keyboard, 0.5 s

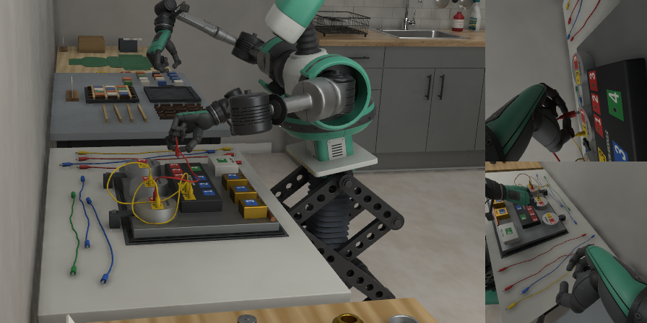R -213 416 2361, 43 90 -5, -59 24 -78, 11, tips 17 28 107, 17 66 108, 6 43 74, -10 40 66, -21 39 60. L -163 557 1923, -39 61 -69, 89 4 -46, 1, tips 17 -34 106, 19 -56 108, 7 -45 64, -10 -42 57, -21 -42 52. Base. Camera 680, 1 29 96, 100 -4 0

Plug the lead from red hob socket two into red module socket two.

R> x1 L> d1 f26 w1 k3 j4 x1
